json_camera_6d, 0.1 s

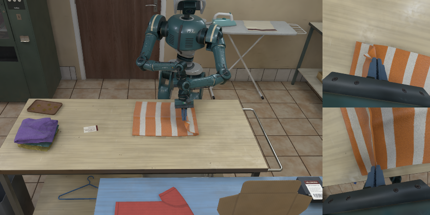R 139 -83 1967, 5 86 50, -100 6 0, 3. L 140 66 1764, 4 95 31, -100 5 -1, 2. Base. Camera 2050, 3 -80 -59
{"right": {"position": [0.139, -0.083, 1.967], "rotation": [0.032, 0.502, -0.864, -0.998, 0.057, -0.003], "gripper": 0.003}, "left": {"position": [0.140, 0.066, 1.764], "rotation": [0.024, 0.313, -0.950, -0.999, 0.045, -0.011], "gripper": 0.002}, "base": [0.000, 0.000, 0.000]}

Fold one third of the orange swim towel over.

{"right": {"position": [0.139, -0.083, 1.967], "rotation": [0.033, 0.502, -0.864, -0.998, 0.058, -0.004], "gripper": 0.000}, "left": {"position": [0.140, 0.066, 1.764], "rotation": [0.024, 0.313, -0.950, -0.999, 0.045, -0.010], "gripper": 0.002}, "base": [0.012, -0.024, -0.001]}
